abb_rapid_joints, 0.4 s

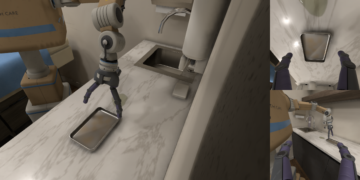R joints 12 51 -11 129 -50 28 142, 282 -109 1126, 3 100 -7, 100 -2 7, 126, tips 0 -74 146, 0 74 147. L joints 107 43 -124 75 -49 22 -1, 522 342 985, 23 -27 -93, 66 75 -5, 126, tips 0 75 146, 0 -74 147. Torso joints 559. Camera 929 341 1400, -73 23 -64, 28 96 3
T_ROB_R: MoveAbsJ [11.7,51.1,-10.7,129.4,-49.6,28.5,142.4], vmax, fine, tool0;
T_ROB_R: g_MoveTo 126.1;
T_ROB_R: Set_thumb [0.0,-74.4,146.1];
T_ROB_R: Set_index [0.0,73.6,146.7];
T_ROB_L: MoveAbsJ [107.2,42.8,-124.2,75.2,-49.2,22.2,-1.4], vmax, fine, tool0;
T_ROB_L: g_MoveTo 126.1;
T_ROB_L: Set_thumb [0.0,74.6,146.0];
T_ROB_L: Set_index [0.0,-74.1,146.5];
Set_torso [558.8];

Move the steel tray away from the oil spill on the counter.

T_ROB_L: MoveAbsJ [107.7,40.8,-125.2,74.2,-49.3,21.6,-4.6], vmax, fine, tool0;
